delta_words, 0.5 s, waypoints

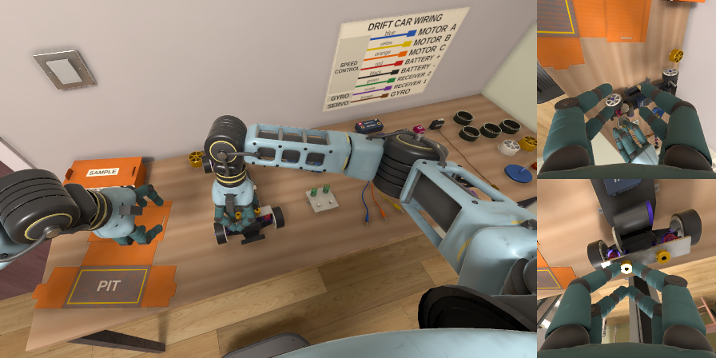R -72 519 274, 0 98 -17, 100 0 -2, 11, tips 18 -13 131, 19 14 131, -19 6 130, -19 -5 130. L -245 453 249, 14 89 43, -5 -43 90, 36, tips 19 26 131, 19 -26 131, -19 -26 132, -19 26 131. Base. Head -17 53. Camera 655, 0 80 60, 100 0 0

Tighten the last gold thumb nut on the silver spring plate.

R left 16 away 13 cw 74 close 11t500508497i500487495m500488495r500511494 L right 0 open 1t500499500i500500500m500500500r500500500
